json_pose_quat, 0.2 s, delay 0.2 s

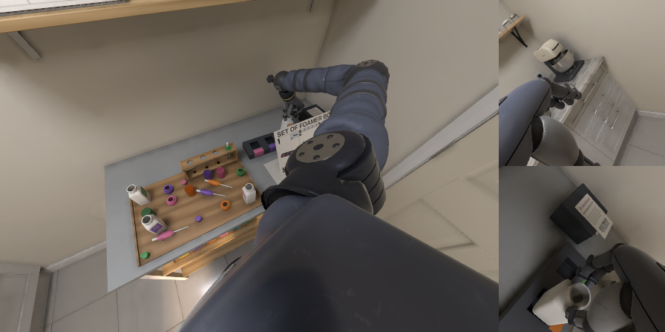R 333 -731 154, -4 14 -99, -38 -92 -12, 25, tips 16 25 124, 24 66 126, 6 65 125, -10 43 56, -22 42 51. L 429 419 386, 32 11 -94, -88 -32 -34, 96, tips 15 12 123, 21 -106 124, 4 -106 125, -13 -107 122, -28 -104 102. Base. Head -54 55. Camera 93 -59 703, 34 -46 -82, -81 -59 0
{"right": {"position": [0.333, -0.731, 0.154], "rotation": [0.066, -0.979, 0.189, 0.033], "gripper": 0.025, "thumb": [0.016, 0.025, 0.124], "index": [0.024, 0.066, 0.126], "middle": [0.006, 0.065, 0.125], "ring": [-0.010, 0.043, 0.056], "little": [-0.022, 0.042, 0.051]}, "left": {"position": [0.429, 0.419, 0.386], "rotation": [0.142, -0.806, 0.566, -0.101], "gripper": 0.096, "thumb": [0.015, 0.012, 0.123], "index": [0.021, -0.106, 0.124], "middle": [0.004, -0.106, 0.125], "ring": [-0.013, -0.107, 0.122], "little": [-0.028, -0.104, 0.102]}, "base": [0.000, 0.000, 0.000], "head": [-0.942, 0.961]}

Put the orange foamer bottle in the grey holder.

{"right": {"position": [0.334, -0.731, 0.144], "rotation": [0.066, -0.983, 0.172, 0.028], "gripper": 0.010, "thumb": [0.017, 0.039, 0.121], "index": [0.022, 0.057, 0.123], "middle": [0.005, 0.060, 0.123], "ring": [-0.010, 0.042, 0.056], "little": [-0.021, 0.042, 0.051]}, "head": [-0.941, 0.961]}
